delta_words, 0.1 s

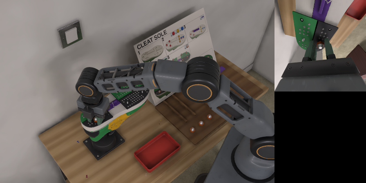R -155 891 625, -1 100 0, 93 1 -37, 27. Camera 1118, -1 77 64, 100 1 0

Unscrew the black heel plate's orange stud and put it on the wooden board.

R right 0 cw 28
